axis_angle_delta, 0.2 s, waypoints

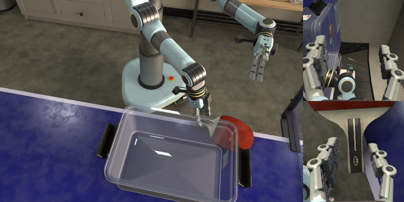R 686 -207 23, 27 14 -95, 47 -88 1, 49. L 738 -43 260, 60 -80 0, 0 0 100, 80. Camera 1049 -696 885, -51 34 -79, 55 84 1

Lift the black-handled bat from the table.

right position: -0.2 0.6 2.7; rotation: -0.62 -0.59 0.51 3.9
left position: 0.0 0.0 0.0
